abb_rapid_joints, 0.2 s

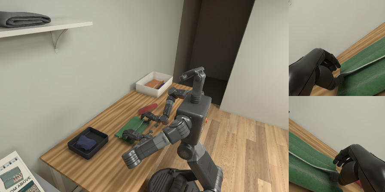R joints 68 35 -121 119 -27 -95 117, 444 -118 45, 65 -2 -76, 76 -1 65, 23, tips 15 27 125, 21 65 125, 4 65 126, -13 65 122, -28 67 110. L joints 54 45 -104 120 -35 -81 107, 451 143 45, 65 -1 -76, -76 1 -65, 23, tips 15 -27 125, 21 -65 125, 4 -65 125, -13 -66 122, -28 -68 109. Torso joints 308. Base. Camera -150 1010 1052, 40 -76 -50, -87 -49 5
T_ROB_R: MoveAbsJ [67.7,34.8,-120.8,119.2,-26.8,-94.6,116.5], vmax, fine, tool0;
T_ROB_R: g_MoveTo 22.6;
T_ROB_R: Set_thumb [14.5,27.3,125.0];
T_ROB_R: Set_index [21.3,64.8,125.4];
T_ROB_R: Set_middle [4.0,65.2,125.7];
T_ROB_R: Set_ring [-12.9,65.3,121.8];
T_ROB_R: Set_little [-27.7,66.9,109.7];
T_ROB_L: MoveAbsJ [54.3,45.1,-104.1,119.5,-35.3,-81.2,107.4], vmax, fine, tool0;
T_ROB_L: g_MoveTo 22.7;
T_ROB_L: Set_thumb [14.5,-27.4,124.5];
T_ROB_L: Set_index [21.1,-64.8,125.3];
T_ROB_L: Set_middle [4.2,-65.3,125.1];
T_ROB_L: Set_ring [-12.7,-65.5,121.6];
T_ROB_L: Set_little [-27.7,-67.7,109.5];
Set_torso [308.1];
Set_base [0.0,0.0,0.0];

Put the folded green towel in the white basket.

T_ROB_R: MoveAbsJ [69.2,35.8,-119.4,121.4,-22.9,-93.4,114.8], vmax, fine, tool0;
T_ROB_R: g_MoveTo 29.3;
T_ROB_R: Set_thumb [15.1,25.5,124.0];
T_ROB_R: Set_index [21.3,68.5,125.4];
T_ROB_R: Set_middle [4.1,68.4,125.7];
T_ROB_R: Set_ring [-12.9,69.0,121.8];
T_ROB_R: Set_little [-27.7,70.6,109.6];
T_ROB_L: MoveAbsJ [55.5,45.7,-102.9,121.9,-30.6,-81.2,104.9], vmax, fine, tool0;
T_ROB_L: g_MoveTo 32.6;
T_ROB_L: Set_thumb [15.4,-24.7,124.5];
T_ROB_L: Set_index [21.1,-69.6,125.2];
T_ROB_L: Set_middle [4.2,-70.2,125.2];
T_ROB_L: Set_ring [-12.7,-69.5,121.6];
T_ROB_L: Set_little [-27.7,-72.4,109.4];
